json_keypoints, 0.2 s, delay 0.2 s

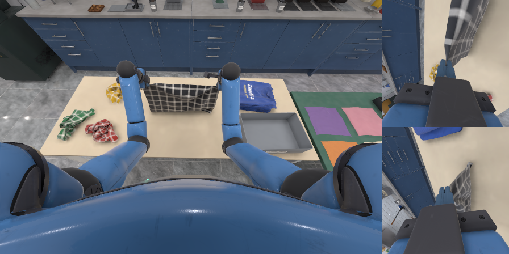R 658 -163 307, 54 -1 -84, -84 2 -54, 2. L 667 261 308, 54 -1 -84, -84 1 -54, 3. Base. Head 0 62. Camera 95 0 850, 47 0 -88, 0 -100 0
{"right": {"points": [593.2, -161.7, 408.1, 667.7, -163.1, 313.4, 649.2, -162.7, 301.4]}, "left": {"points": [602.1, 261.9, 409.0, 657.4, 260.9, 301.9, 676.5, 260.6, 314.2]}, "base": [0.0, 0.0, 0.000], "head": [0.002, 1.083]}

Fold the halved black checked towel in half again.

{"right": {"points": [550.8, -160.3, 380.7, 620.5, -161.7, 282.4, 599.7, -161.2, 270.5]}, "left": {"points": [559.5, 262.9, 381.8, 608.3, 261.9, 271.5, 629.0, 261.6, 283.2]}, "base": [0.1, 0.0, 0.000]}
